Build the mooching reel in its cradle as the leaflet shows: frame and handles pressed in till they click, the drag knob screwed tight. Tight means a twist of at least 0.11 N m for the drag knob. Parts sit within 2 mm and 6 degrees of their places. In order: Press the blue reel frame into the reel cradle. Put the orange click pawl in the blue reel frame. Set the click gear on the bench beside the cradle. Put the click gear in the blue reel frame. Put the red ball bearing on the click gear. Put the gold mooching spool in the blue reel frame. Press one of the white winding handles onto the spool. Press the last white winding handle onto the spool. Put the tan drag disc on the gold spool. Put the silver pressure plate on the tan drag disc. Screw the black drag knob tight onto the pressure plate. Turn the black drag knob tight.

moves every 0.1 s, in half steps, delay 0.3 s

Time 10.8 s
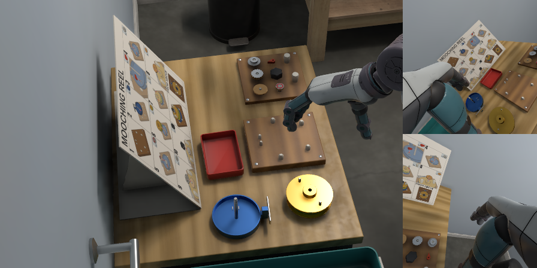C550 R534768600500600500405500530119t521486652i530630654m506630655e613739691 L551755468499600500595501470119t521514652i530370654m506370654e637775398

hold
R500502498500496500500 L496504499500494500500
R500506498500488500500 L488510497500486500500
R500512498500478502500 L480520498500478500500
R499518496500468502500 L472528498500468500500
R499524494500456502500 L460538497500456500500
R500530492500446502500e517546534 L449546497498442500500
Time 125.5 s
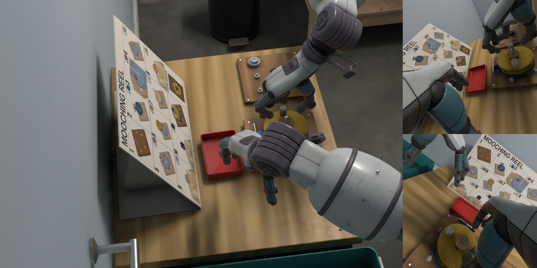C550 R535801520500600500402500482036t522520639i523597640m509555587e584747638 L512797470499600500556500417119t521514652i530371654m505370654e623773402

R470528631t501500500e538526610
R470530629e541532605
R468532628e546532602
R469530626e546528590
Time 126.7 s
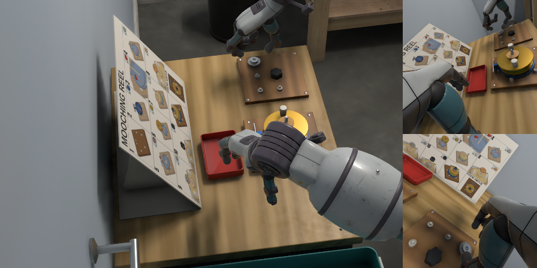C550 R520812585499600500402499481035t523520640i523597641m508554592e605758689 L512797470499600500556501417119t521514652i530371654m505370654e623773402

hold
hold
hold
R500502500t500500499i500499499
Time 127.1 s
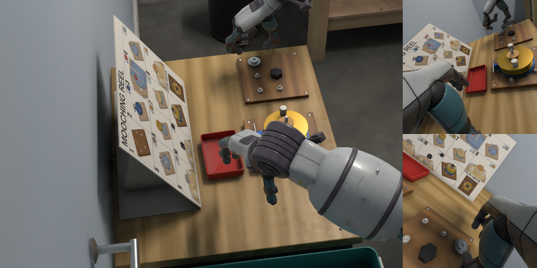C550 R519812587499600500402499481035t523520640i523597641m508554592e607759691 L512797470499600500556500417119t521514652i530371654m505370654e623773402

R500510498t501504494i502496494
R500520498t501505494i502495494
R500524498i501495496
R500526500t500503498i500495499e498508500
R500528500i500495500e498508500
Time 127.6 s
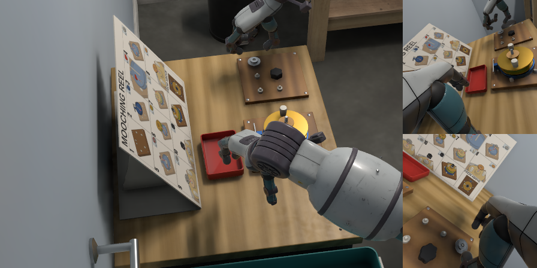C550 R519813587499600500402499482033t524521638i524595639m508554592e607759691 L512797470499600500556500417119t521514652i530371654m505370654e623773402

R500530500t500502500i501495500e498512500
R500524500t500502500i500495500
R500516500t500505500i500495500
Ri500495500
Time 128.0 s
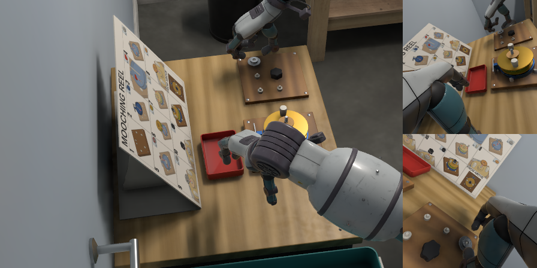C550 R519819587500600500402500482025t524526633i525588635m508554592e606761691 L512798470499600500556500417119t521514652i530371654m505370654e623773402

Rt500504500i501495500
Rt500503500i501495500
Rt500503500i501495500
Rt500504500i500495500
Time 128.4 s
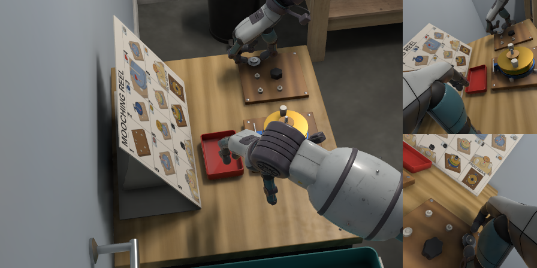C550 R519822587499600500402499482018t524530633i526582635m508554592e606763691 L512797470499600500556500417119t521514652i530371654m505370654e623773402

Rt500504500i500495500
Rt500504500i500495500
Rt500504500i501495500
Rt500499500i500499500
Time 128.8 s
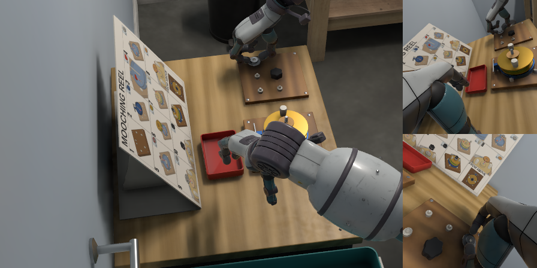C550 R519822587499600500402499482010t524534633i527576635m508554592e606763691 L512797470499600500556500417119t521514652i530371654m505370654e623773402

Rt500502498i500497498m500500499
Rt500505497i501495497m500500496
Rt500507497i501493496
Rm500500496
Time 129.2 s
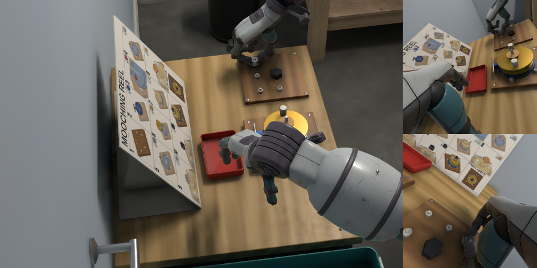C550 R519822587499600500402499482006t524536634i527573636m508554592e606763691 L512797470499600500556500417119t521514652i530371654m505370654e623773402

Rt501508497i502492496m500500496
R502494500m500500496
R502486500m500500496
R500474498
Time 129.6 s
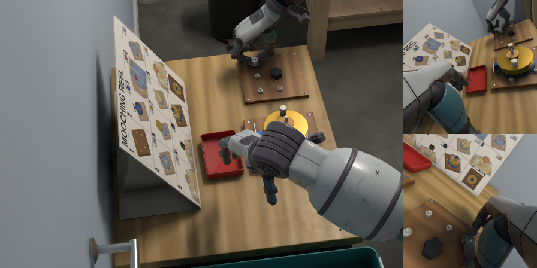C550 R519822587499600500402499482006t524537633i527573636m508554587e606763691 L512797470499600500556500417119t521514652i530371654m505370654e623773402

R501464496m500500496
R504458480
R510458461e485468474
R516460428m500501498e471462453
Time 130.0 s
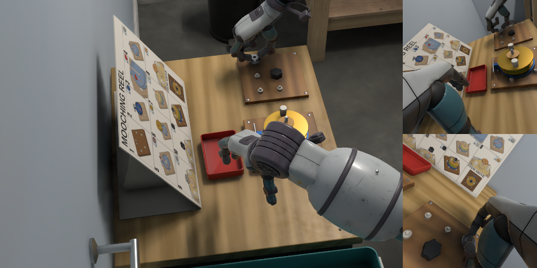C550 R519819587499600500402499482006t524537634i528573636m508554583e606762691 L512797470499600500556500417119t521514652i530371654m505370654e623773402

R522462398e459466434
R528466379e451468416
R529466373e450470407
R528460371e454470402
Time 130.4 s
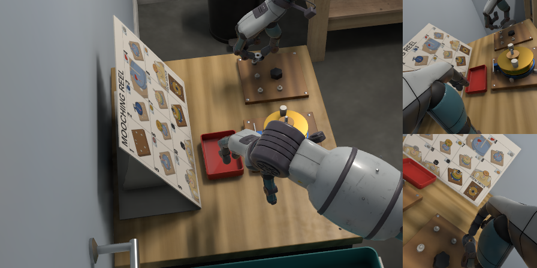C550 R522810576499600500402499482006t524537634i528572636m508555580e603756686 L512797470499600500556500417119t521514652i530371654m505370654e623773402

R527462373e459466397
R529466375e463468394
R528474381e468478399
R524488399e476484411
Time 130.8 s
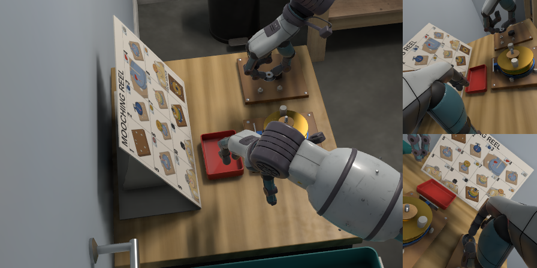C550 R528801546500600500402500482007t524537634i528572636m508555579e591748662 L512797470499600500556500417119t521514652i530371654m505370654e623773402

R517498420
R515506442
R511506459
R508506473
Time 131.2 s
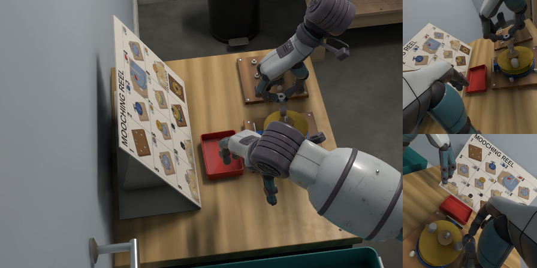C550 R533798524500600501402500482007t524537634i528572636m508555579e586744643 L512798470500600500556500417119t521514652i530371654m505370654e623773402

R504506480
R503504486
hold
hold
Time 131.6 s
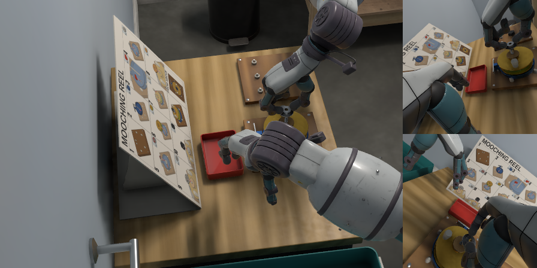C550 R535799518500600500402500482007t524537634i528572636m508555579e585745637 L512797470499600500556500417119t521514652i530371654m505370654e623773402

hold
hold
hold
hold
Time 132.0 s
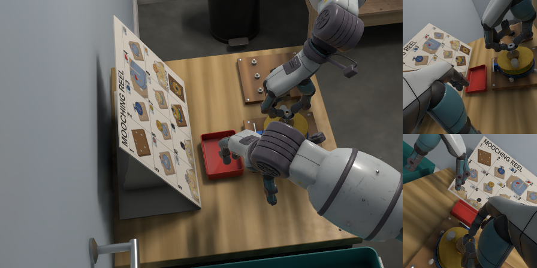C550 R535800517499600500402500482007t524537634i528572636m508555579e584745636 L512797470499600500556500417119t521514652i530371654m505370654e623773402

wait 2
R498504500
R496510499
R498514500
R500512500
R500510500
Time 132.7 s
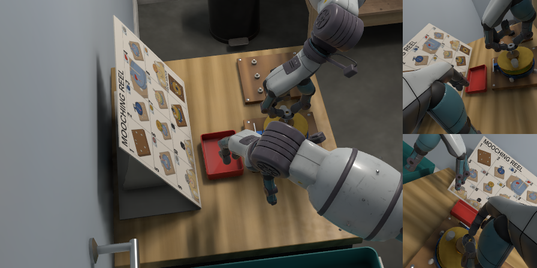C550 R535800517499600500402499482007t524537634i528572636m508555579e584745636 L512797470499600500556500417119t521514652i530371654m505370654e623773402

R500510500
hold
hold
hold
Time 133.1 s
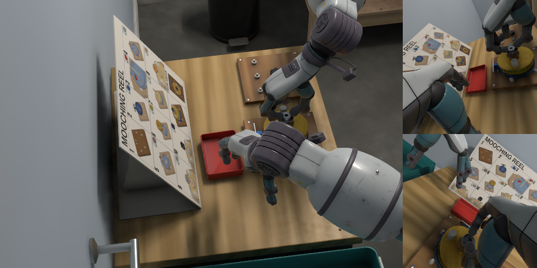C550 R535803517500600500402500482007t524537634i528572636m508555579e584747636 L512797470499600500556500417119t521514652i530371654m505370654e623773402

R500500500
R500506500
R500512500t502508497i500492497e500500500
R500514500
R500510500
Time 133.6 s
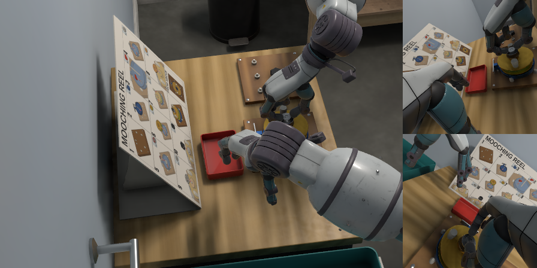C550 R535804517499600500402499482007t524537634i528572636m508555579e584747636 L512797470499600500556500417119t521514652i530371654m505370654e623773402

hold
R500502500
hold
hold
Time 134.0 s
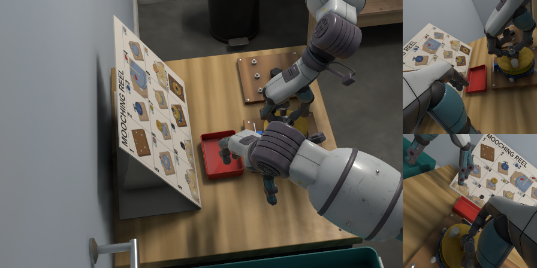C550 R535806517499600500402500482007t525537634i527572636m508555579e583748636 L512797470499600500556500417119t521514652i530371654m505370654e623773402

hold
Rt501506498i501495498
Rt500501499i500499499
R500498500t500499500i500501500
hold
R500494500t500498500i500502500
R500490500t499497500i499506500m500499505
R500482500t499495500i499509499m500498509
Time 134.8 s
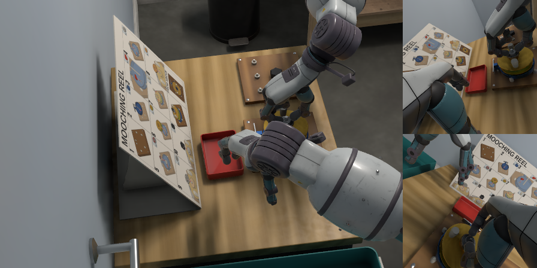C550 R535806517499600500402499482007t525536634i527572636m508555579e583748636 L512797470499600500556500417119t521514652i530371654m505370654e623773402

R500476500t500492501i499510499m500498509
R500470500t500491501i499510499m500500508
R500470500t500492502i499509500m500501505
R500482502t499496500
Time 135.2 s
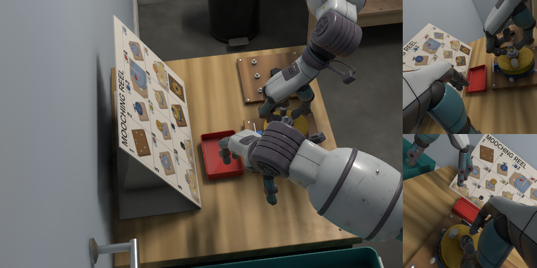C550 R535804517499600500402499481013t524533634i526578636m508554584e584747636 L512797470499600500556500417119t521514652i530371654m505370654e623773402

R500494500t500499498
Rt500502498m500500501e502490498
hold
hold
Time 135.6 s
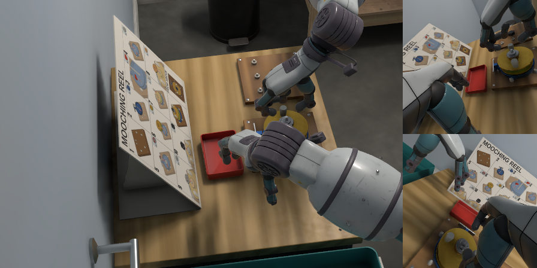C550 R535798517499600500402499482028t524523635i525590635m508554592e584745636 L512797470499600500556500417119t521514652i530371654m505370654e623773402

hold
hold
hold
Rt500498504i500504505m500500504
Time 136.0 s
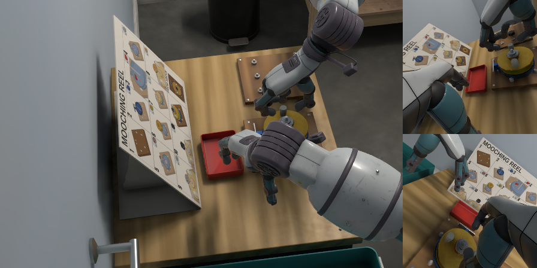C550 R535798517499600500402499482026t524525633i525591635m508554593e584744636 L512797470499600500556500417119t521514652i530371654m505370654e623773402

Rt500489514i501515516m499505524
Rt500476519i502529518m498531551
Rt498467513i504532510m500560552
Rt498473504i506517503m502568533
Rt498485499i507504500m502538510
Ri505502500m501521501
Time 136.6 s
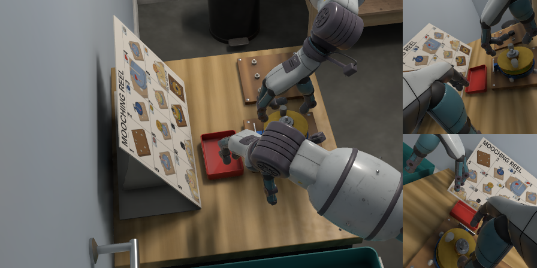C550 R535799517499600500402499482065t524507651i526616654m506570635e584744636 L512797470499600500556500417119t521514652i530371654m505370654e623773402

hold
hold
hold
hold
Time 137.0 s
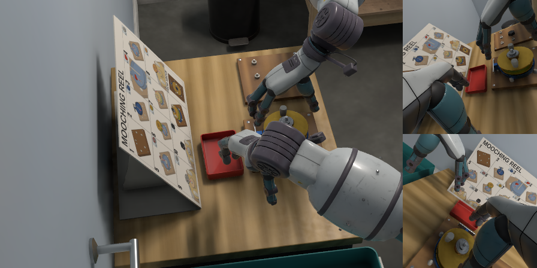C550 R535798517499600500402499482119t522486652i533628654m509627655e584744636 L512797470499600500556500417119t521514652i530371654m505370654e623773402

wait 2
R500500502i500498501
R499500512500494500500t500503501i500494501m500496500
R499498524500488500500t500507502i500491501m500493500
R497498540500484500500t500510502i500491500m500490500
R497498551500478500500t500511501i500494499m500490500
R497502571500468500500t499510500i500494499m500489500
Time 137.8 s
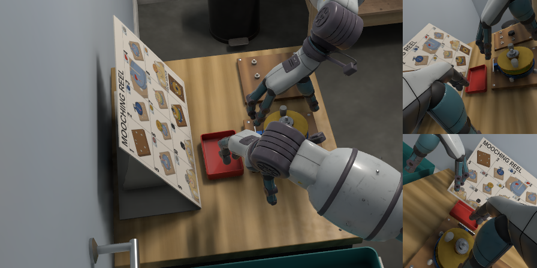C550 R535798517499600500402499480119t522487652i533626655m509629655e585744637 L512797470499600500556500417119t521514652i530371654m505370654e623773402

R497506591500460498500t499508499i500492499m500489499e529532611
R497516610498454498500t500508499i500490499m500489499e541540625
R499526618498448498500t500509500i500490500m500489500
R499534620498448498500t500510500i500490501m500490501
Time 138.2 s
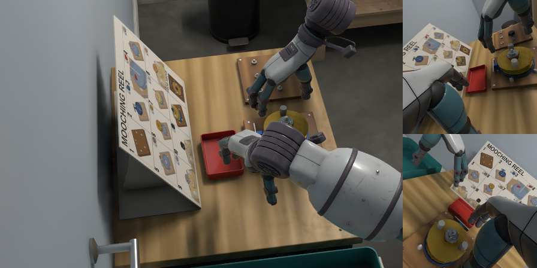C550 R534798528499600501407499464095t522500654i533615655m509616655e587748650 L512797470499600500556501417119t521514652i530371654m505370654e623773402

R498534614500450498500t500511500i500494500m500490500e552562603
R500530596500458498500t500509500i500495500m500495500e545546577
R500524576500466498500t500502500i500496500m500497500
R500516555500474498500t500502500
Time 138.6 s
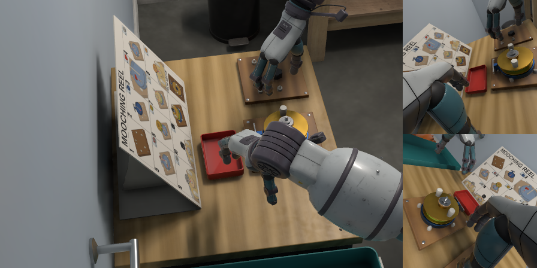C550 R534803552499600500425499434071t521511654i533602655m509602655e596758676 L512797470499600500556501417119t521514652i530371654m505370654e623773402

R499514543500482498500i500499500m500498500
R498510530500486498500t500506499i500497499m500496499
R500508520500490498500t500501500i500499500m501500500
R499504512
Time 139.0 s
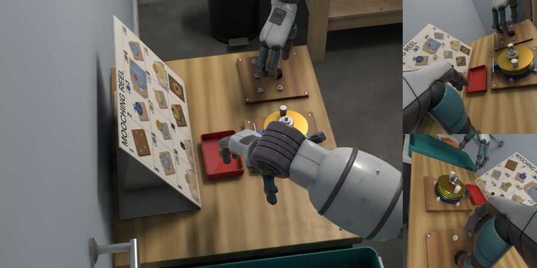C550 R534808569499600500445500417058t521518653i533596655m509596655e604767689 L512797470499600500556501417119t521514652i530371654m505370654e623773402

Ri500501500
R500498500500500500500m500501500
hold
hold
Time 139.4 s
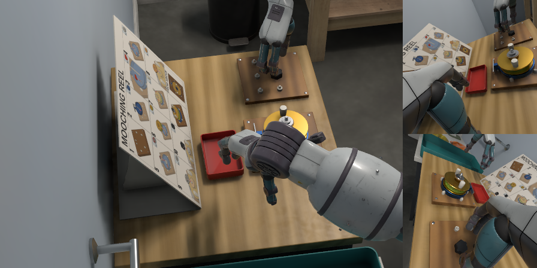C550 R534810573499600500451500413054t521520653i533595655m509595654e606770691 L512797470499600500556500417119t521514652i530371654m505370654e623773402

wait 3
R500522500t500503500i500499500m500498500
R502540500t500506500i500496500m500495500e503516505
R502546500e503518505
R500534500t500505500i500496500m500495500e502514502
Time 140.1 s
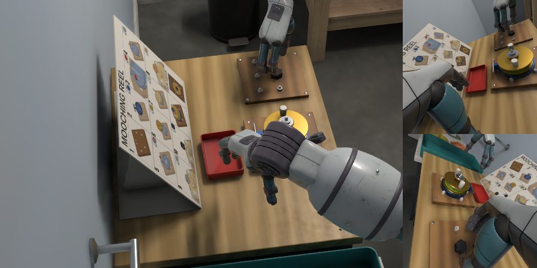C550 R534810573499600500451500413055t521520653i533595654m509596654e606770691 L512797470499600500556500417119t521514652i530371654m505370654e623773402

R500526498t500504500i500496500m500495500
R500516500t500504500i500496500m500495500
Rt500504500i500496500m500495500
Rt500505500i500496500m500495500
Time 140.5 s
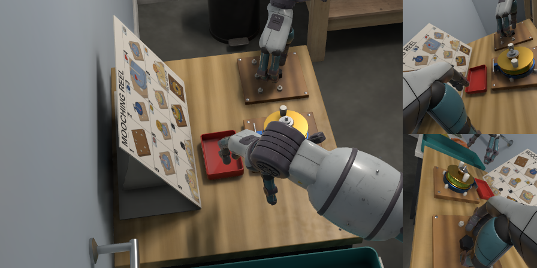C550 R534818573499600500451500413044t521526653i533591654m509590654e607774692 L512797470499600500556500417119t521514652i530371654m505370654e623773402

Rt500505500i500496500m500495500
Rt500505500i500496500m500495500
Rt500505500i500496500m500495500
Rt500500499i500496500m500498500
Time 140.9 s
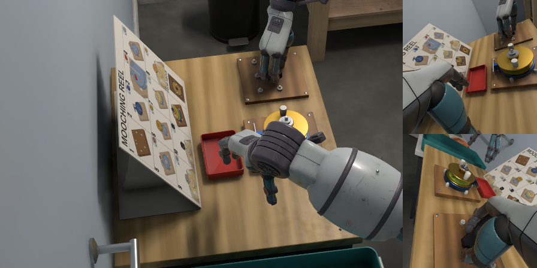C550 R534820574499600500451500413033t521531654i533585654m509583654e607775692 L512797470499600500556500417119t521514652i530371654m505370654e623773402

Ri500496500m500500499
Rt500503499i500501500m500498499
Rt501510499i500499500m500496499
Rt501516497i500496499m499493498
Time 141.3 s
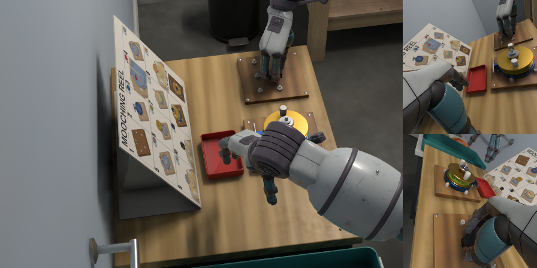C550 R534820574499600500451500413027t522533653i533581654m509580655e607775692 L512797470499600500556500417119t521514652i530371654m505370654e623773402

Rt501514497
Ri499494498m499492497
Ri499493498
hold
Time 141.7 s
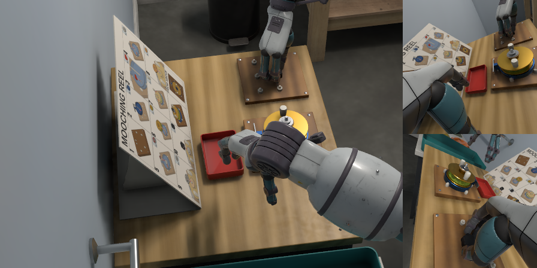C550 R534820574499600500451500413024t522537653i534581655m509580655e607775692 L512797470499600500556500417119t521514652i530371654m505370654e623773402

R500492500t500514496
R500484500
R500474498
R501466496
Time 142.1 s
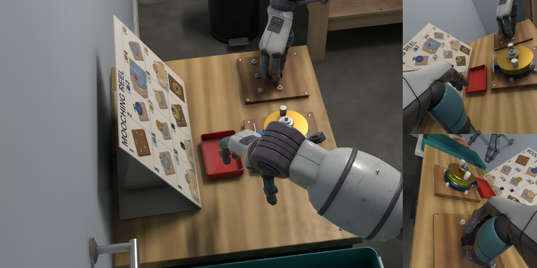C550 R534820574499600500451500413023t522536653i534581654m509579654e607775692 L512797470499600500556500417119t521514652i530371654m505370654e623773402

R500458480500496500500
R501452457500490500500e476470468
R502450425500480500500t501515496i499493498m500491497e459472444
R502450396500474500500e445478421
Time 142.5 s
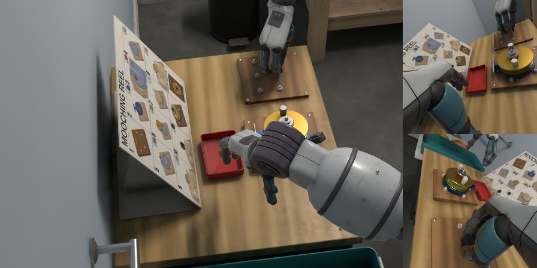C550 R534813573499600500451500413023t522536653i534581654m509579654e606773691 L512797470499600500556500417119t521514652i530371654m505370654e623773402

R504452378500470500500t501516496i499492498e439478401
R503450374500470500500t501517496
R504454376500470500500
R505462382500472500500t501517495m500490496e453486388
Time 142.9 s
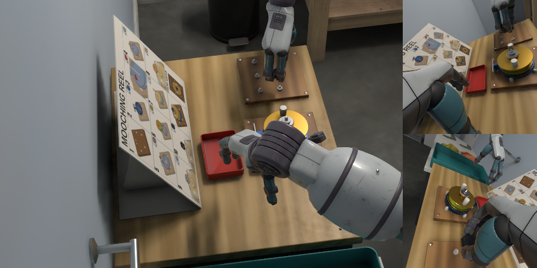C550 R535803556499600500465500406023t522536653i534581654m509579654e598768680 L512797470500600500556500417119t521514652i530371654m505370654e623773402

R501476398500478500500e465486405
R501492418500486502500e477494427
R502502441498492502500e483502445
R503506460498494502500e488504461
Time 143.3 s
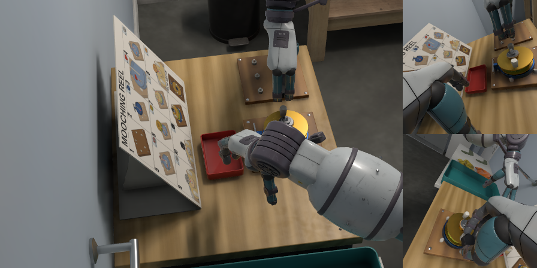C550 R535794530500600501485501401023t522536653i534580654m509579654e587764657 L512797470500600500556500417119t521514652i530371654m505370654e623773402

R500508473
R500508480500498500500
R501502488
hold
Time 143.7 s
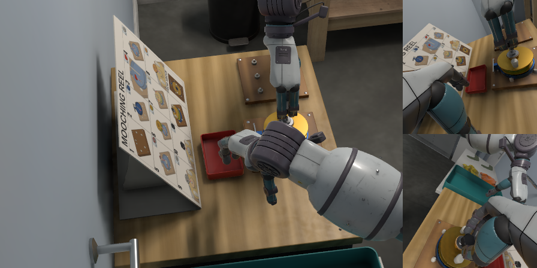C550 R536795519499600500492500400023t522536653i534580654m509579654e583763644 L512797470499600500556500417119t521514652i530371654m505370654e623773402

hold
hold
hold
hold
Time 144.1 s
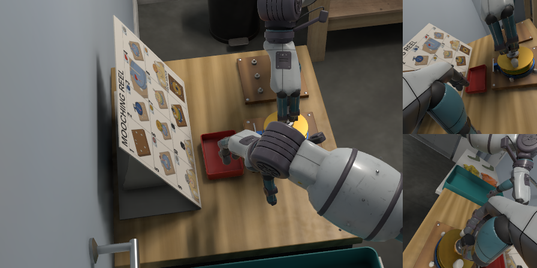C550 R536795516500600500492500400023t522536653i534580654m509579654e582764642 L512797470499600500556500417119t521514652i530371654m505370654e623773402

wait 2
R500504502
R498508502
R498510502
R500512500t502517495
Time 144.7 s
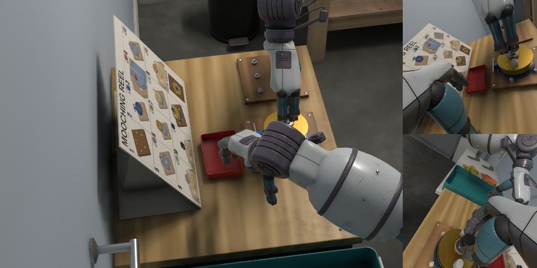C550 R536795517499600500492500400023t522536653i534580654m509579654e582764642 L512797470499600500556500417119t521514652i530371654m505370654e623773402

R500510500
R500506500
R500502500
hold
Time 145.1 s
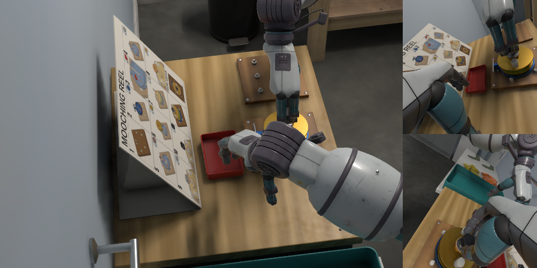C550 R535798517499600500492500400023t522536653i534580654m509579654e582765642 L512797470499600500556500417119t521514652i530371654m505370654e623773402

hold
hold
R500502500500510500500
R500504500500522500500
R502504502500544500500e511460527
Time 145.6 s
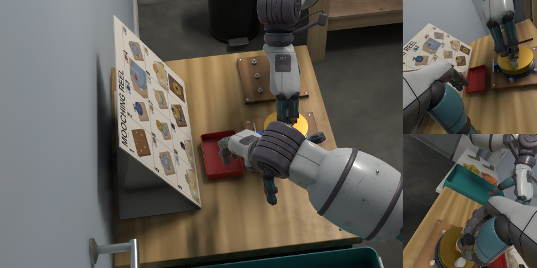C550 R535798517499600500492500400023t522536653i534580654m509579654e582765642 L512797470499600500556500417119t521514652i530371654m505370654e623773402

R502502502500564500500
R502500502500576502500
R502502502500578502500
R502502500500578500500e502472490 Le500500498
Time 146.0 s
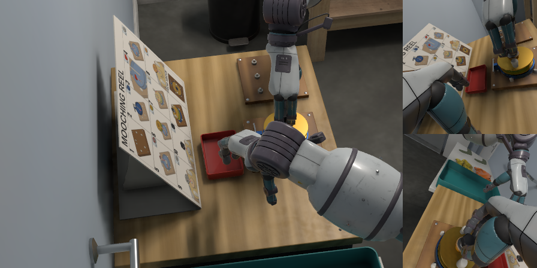C550 R535799517500600500476500403023t522536653i534580654m510579654e583762645 L512797470499600500556500417119t521514652i530371654m505370654e623773402

R500502500500580500500e494496472
R500502500500586502500
R502502500502586502500
R500500500502570502500
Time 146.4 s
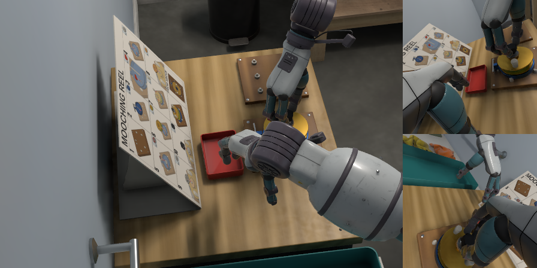C550 R536799517500600500429500430023t522537653i534581654m509579654e585750646 L513797470499600500556500417119t521514652i530371654m505370654e623773402

R500502500502548500500i498491498
R500502502502524500500
hold
hold
